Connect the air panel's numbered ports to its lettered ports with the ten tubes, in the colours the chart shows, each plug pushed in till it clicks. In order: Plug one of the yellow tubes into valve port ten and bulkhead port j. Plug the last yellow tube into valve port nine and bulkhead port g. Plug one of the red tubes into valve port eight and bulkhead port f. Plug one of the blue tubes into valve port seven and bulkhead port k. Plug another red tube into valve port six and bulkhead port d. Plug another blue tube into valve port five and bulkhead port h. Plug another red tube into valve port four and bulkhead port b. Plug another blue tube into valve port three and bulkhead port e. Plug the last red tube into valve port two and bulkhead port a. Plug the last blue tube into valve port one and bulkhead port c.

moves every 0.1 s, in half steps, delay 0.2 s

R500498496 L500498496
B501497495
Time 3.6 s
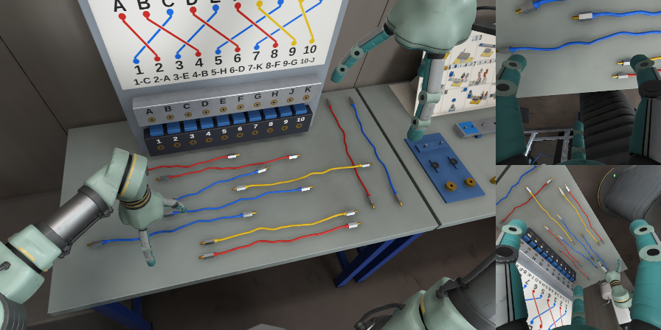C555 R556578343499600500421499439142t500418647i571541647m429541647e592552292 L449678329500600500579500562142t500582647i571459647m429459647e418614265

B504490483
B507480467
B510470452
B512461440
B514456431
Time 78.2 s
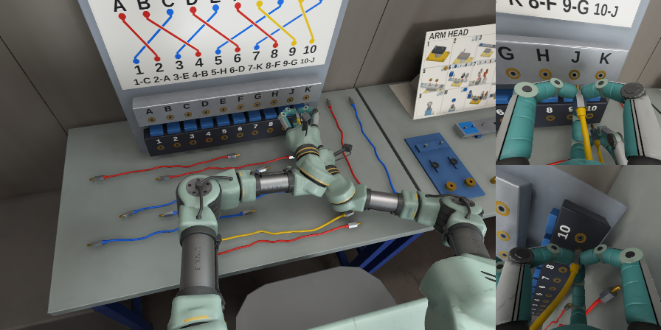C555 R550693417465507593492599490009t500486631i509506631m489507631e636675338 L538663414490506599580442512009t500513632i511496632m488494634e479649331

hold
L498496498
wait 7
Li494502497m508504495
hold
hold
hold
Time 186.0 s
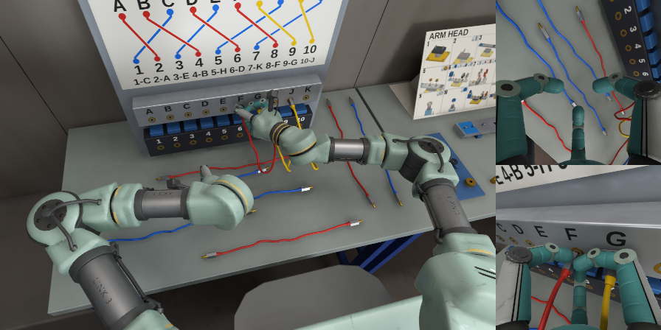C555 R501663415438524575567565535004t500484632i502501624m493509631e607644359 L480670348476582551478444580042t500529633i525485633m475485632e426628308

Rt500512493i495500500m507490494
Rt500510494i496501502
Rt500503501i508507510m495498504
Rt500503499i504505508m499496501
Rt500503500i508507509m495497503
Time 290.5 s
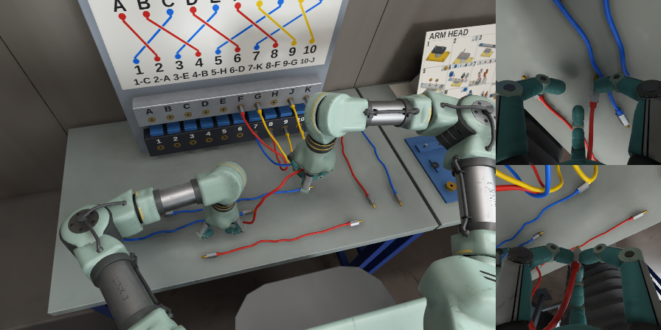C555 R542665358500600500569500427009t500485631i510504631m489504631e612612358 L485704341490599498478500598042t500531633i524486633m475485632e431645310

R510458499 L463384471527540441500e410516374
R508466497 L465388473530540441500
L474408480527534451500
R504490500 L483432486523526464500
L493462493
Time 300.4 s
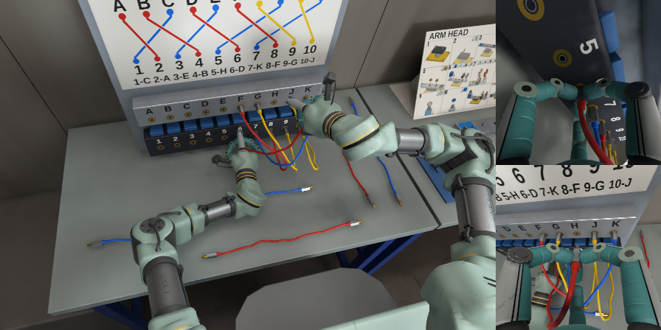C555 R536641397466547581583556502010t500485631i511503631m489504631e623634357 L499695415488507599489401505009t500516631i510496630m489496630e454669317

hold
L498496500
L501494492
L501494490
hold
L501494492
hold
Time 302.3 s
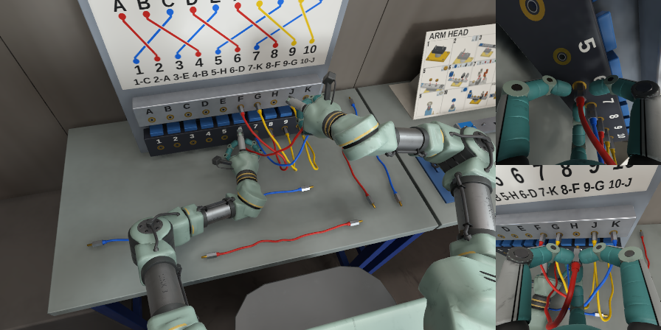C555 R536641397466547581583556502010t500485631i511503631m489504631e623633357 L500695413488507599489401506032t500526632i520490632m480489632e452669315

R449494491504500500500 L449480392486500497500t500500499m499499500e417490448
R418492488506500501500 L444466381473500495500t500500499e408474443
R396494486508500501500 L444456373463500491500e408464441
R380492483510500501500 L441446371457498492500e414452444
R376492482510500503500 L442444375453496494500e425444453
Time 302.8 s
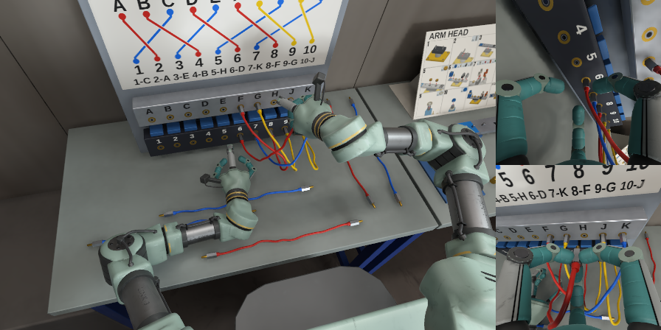C555 R529640397466546582583556503010t500485631i511503631m489504631e615633359 L492693393488515598487402513041t500529633i525486633m475486632e437670305

R388492483508500503500 L444448393449494497500e441434468
R406492485508500503500 L447452413446492499500
R418494488506500501500 L447456427446492501500
R423496489506500501500t500509496i487495492m513495492 L447456431444492501500
R417496490508500503500 L439456426442492502500
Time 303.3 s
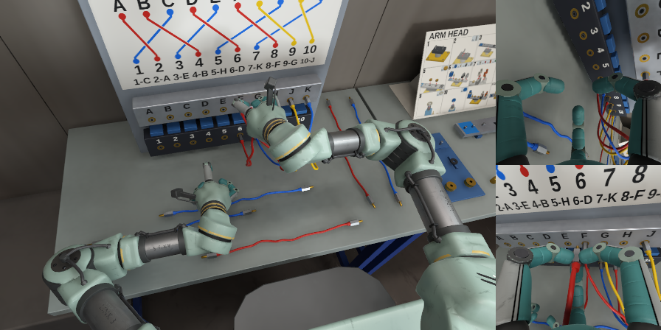C555 R503639394465540585582557507010t500485631i511503631m489504631e589633360 L479683367487549586482413546041t500529632i525486633m475486632e421657295

R410502488510500503500 L430450420444490501500
R417518492515498505500 L424450421454490504500
R432538499518500504500 L425450431467490507500
R459566510525500506500t500509495i486494490m514493490 L439460452481492508500
R480582518527500507500t500510494i485493489m515492489 L457468472491494507500
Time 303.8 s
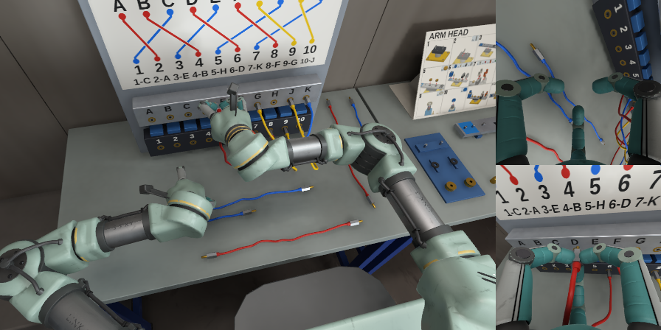C555 R484640392465533588581558510009t500486632i510504632m489505632e571633357 L465674350481578559479438575041t500529632i525486633m475486632e412635288

R494588523527498507500t500508495i487494491m514493491 L479482488
R498578522525498508500t500507496i489495493m511494493 L492490497
R498560518520498504500t500506496 L500496498498500502500
R498544516514500503500m511495493 L502496498
R497526512510500503500i490496493
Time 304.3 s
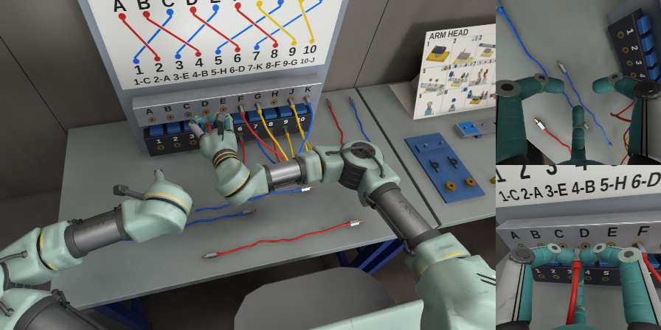C555 R477656396464515592578558521009t500486632i510504633m489505632e568645355 L455669344476582552478443580041t500529632i525486633m475486632e408628281

R499516508
Rt500506497m510495494
hold
hold
hold
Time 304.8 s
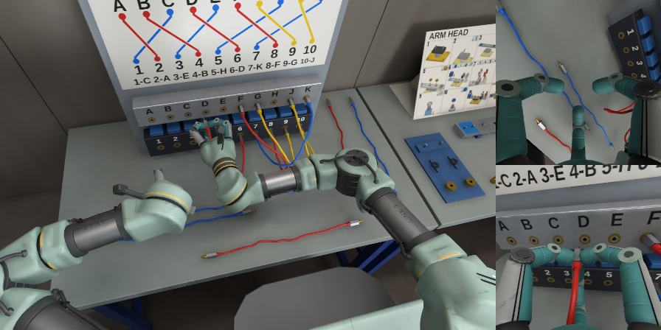C555 R476663399464507593577558526009t500486632i510504633m489506632e567649353 L455669343475582551479444580041t500529632i525486633m475486632e408628281

Ri491496494
R506496499
R508496499m509495494 L506498497
Rt500505497
hold
hold
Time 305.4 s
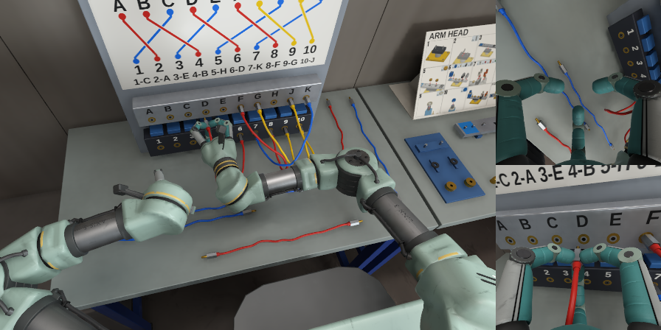C555 R477663399464507593577558526009t500486632i510504633m489506633e567649354 L455669343475582551479444580041t500529632i525486633m475486632e408628281

hold
R501496508506508501500
R502498518510516501500
R498498524510520501500
R498498526508516501500
R498496522
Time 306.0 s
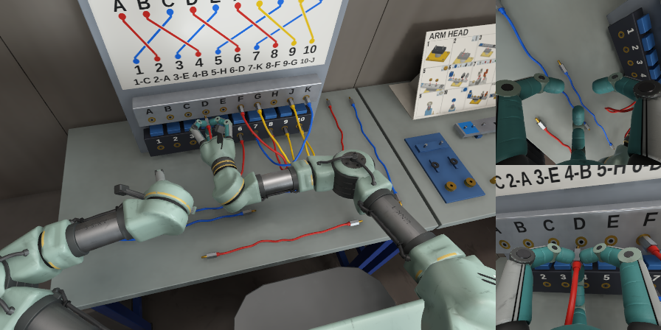C555 R477663402470503596579557523009t500486632i510504633m489506633e564651352 L455669343475582551479444580041t500529632i525486633m475486632e408628281

R500496518502504502500
R502496516 L504496500
R500496516t500506496m510495494
R498496520t500507496i490495493m511495493
R498496522t500508495i489495492m512494492
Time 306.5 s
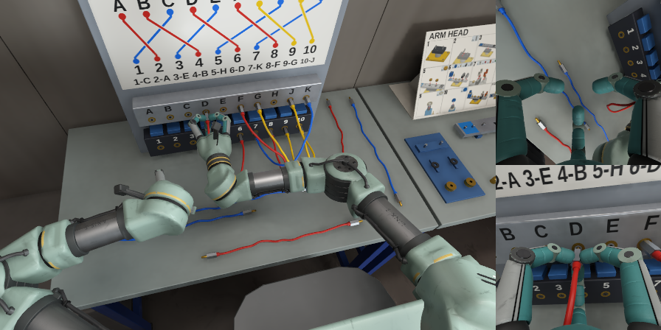C555 R476663406474501597579558521009t500486632i510505633m489506632e561651351 L455669343475582551479444580041t500529632i525486633m475486632e408628281

R498498522i488494491m513493491
R498498524t500508495i487493491
Ri486493490m514492490
Rt500509495i486492490m515492490
Ri485492489m515492489 L502498500
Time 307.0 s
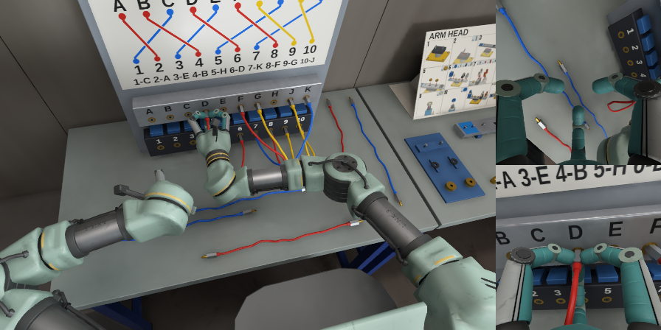C555 R475663409474500597579558521009t500487631i510505632m489506632e560650350 L455669343475582551479444580041t500529632i525486633m475486632e408628281

hold
hold
R502498500
R503496492
R505496489
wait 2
R503496492t500508495i487493490m513493491
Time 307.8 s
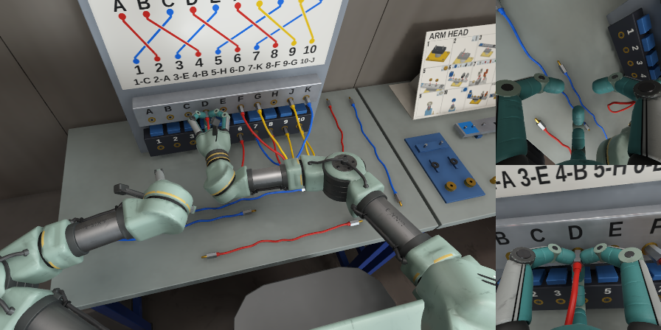C555 R475663409475501597579557520009t500487631i510505633m490506632e560650351 L455669344476582551479444580041t500529632i525486633m475486632e408628281

Ri486493490m513492490
Rt500506496i490495493m510494493 L504498498498500500500
R501496494t500502499i496498498m504498498 L502512504490500499500
R502496496t500499500i501500500m500501500 L501534514478500496500
Rt500498500i502501500m498501500 L500566526457500492500
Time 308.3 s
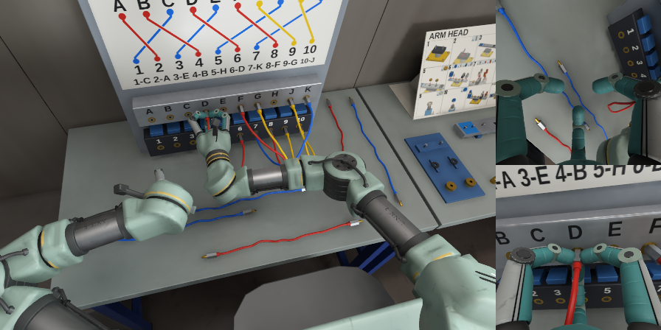C555 R475663408475501597579558520009t500487632i510505633m489506633e560650351 L455669344475582551479444580041t500529632i525486633m475486632e408628281

R502496500t500497499i503502499m497501499 L499590536441502490500
Rt500496500i503502499m497502499 L498600540433502488500
R504498498t500488500i512507499m489506499 L498596538437502488500
R507496485t500488502i512508500m488507500 L499574528451502491500
R513492471 L502548518469502493500
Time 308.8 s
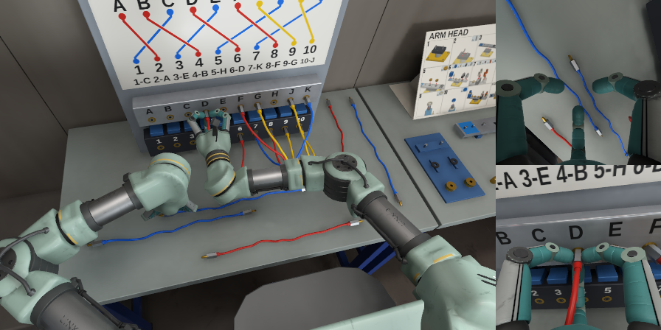C555 R475663408474501597579558521017t500482632i514507633m486508633e560650351 L454687349482597516477480595041t500529632i525486633m475486632e415634294

R528480453t500496500m495503500 L503522508485500495500
R542464438500500500500 L502506502494500499500
R557442428494496499500
R567426421487492495500
R572410417477486492500e563478524
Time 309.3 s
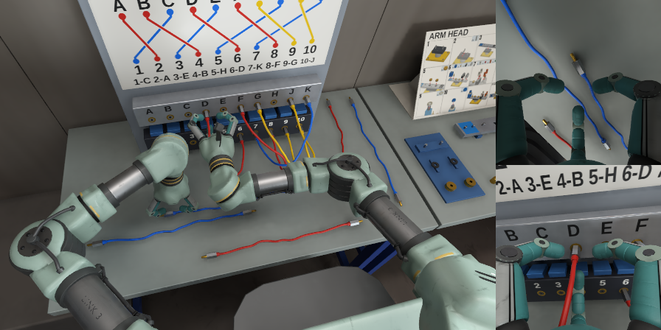C555 R480659400474501597579558521042t500471633i525515633m475514633e567653352 L454696352487599497477500597041t500529632i525486633m475486632e419637299

R574402413467482491500
R572404413461480492500
R570418415459478492500
R571436419457478496500e523478508
R573452423454480500500e552430521
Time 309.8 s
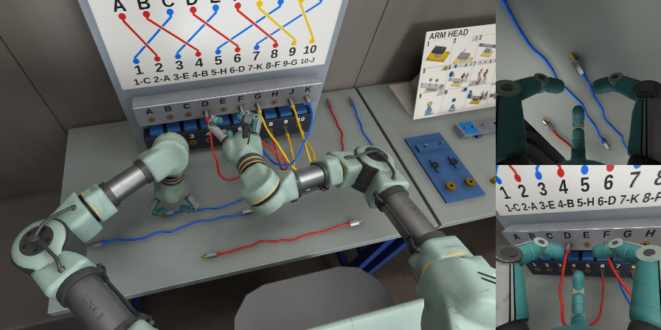C555 R494643384464520591580557518042t500471633i525515633m475514633e577650356 L454696353487599497477500597041t500529632i525486633m475486632e419637299

R577466424450482505500e585384526
R587476423444484507500e611378522
R605496420431490511500e626418510
R619514422419496512500
R631540443411506511500 L502496498
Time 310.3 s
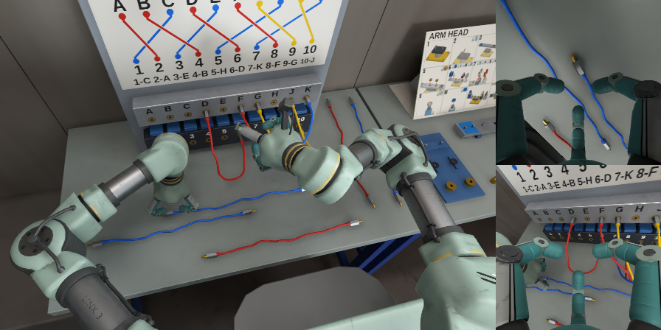C555 R509634366451549572577563510042t500471633i525515633m475515633e590634360 L454696353487599497477500597041t500529632i525486633m475486632e419637299

R635564467408516507500
R638584491408528503500e655570459
R637596503408536501500
R630598510413542498500
R620590511421544497500
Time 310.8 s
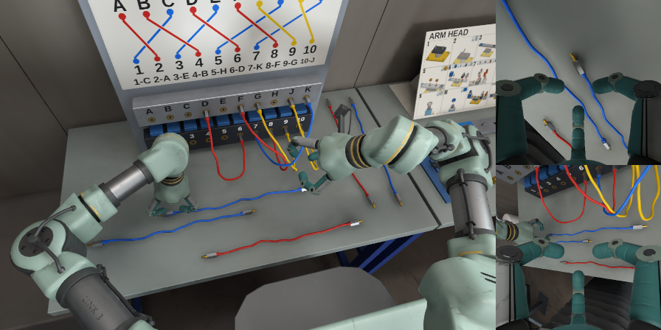C555 R540647355450582529570558458042t500471633i525515633m475515633e629637354 L454696353487599497477500597041t500529632i525486633m475486632e419637299

R595570507438538498500
R571552503454530498500
R538528502474516500500
hold
hold
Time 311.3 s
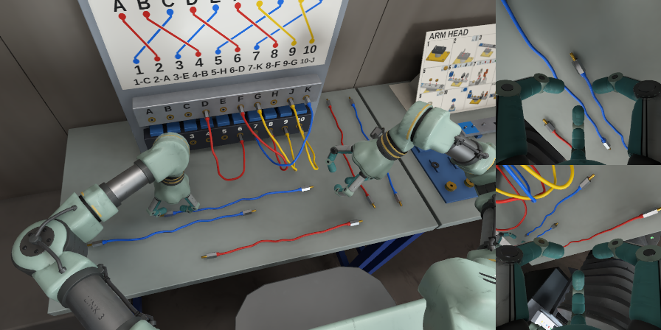C555 R561664356454589499554527420042t500471633i525515633m475515633e648645343 L455696353486599497477500597041t500529632i525486633m475486632e419637299

hold
hold
hold
hold
hold
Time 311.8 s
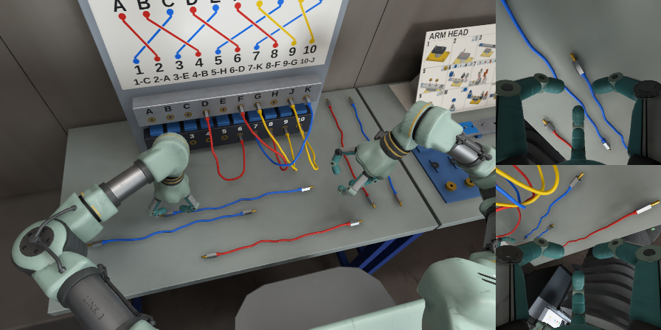C555 R563665357454589496552523417042t500471633i525515633m475515633e650646341 L454696353486599497477500597041t500529632i525486633m475486632e419637299

R498498496 L498498498
hold
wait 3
L496510496t500495500i496502500m504502500
L490526497
L484548498500498500500t500495500i495502500
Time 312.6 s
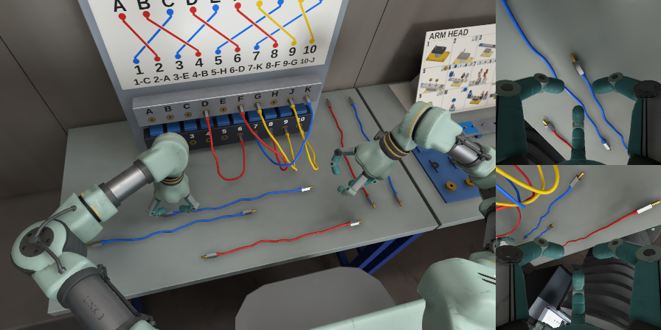C555 R563665357454589496552523417042t500471633i525515633m475515633e650646342 L454696353486599497477500597041t500529632i525486633m475486632e419637299

L480560498t500501500i499500500m500501500
L482560498t500499499i497502498m503502499
L486552497t500499500i499501500m502501500
R500498498 L492536497t500500499i498502499m502501499
L496522496t500498499i495503498m504502498
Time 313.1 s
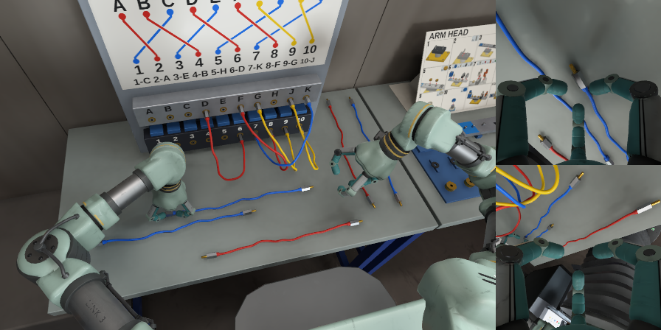C555 R563665357454589496552523417042t500471633i525515633m475515633e650646342 L451706352487599496476501597033t500525632i521488632m478488632e419644297

L498510496t500500501i499500500m501500500
Lt500498500i497501499m503502499
Lt500501501i502499502m498499502
Lt500499500
Lt500500501
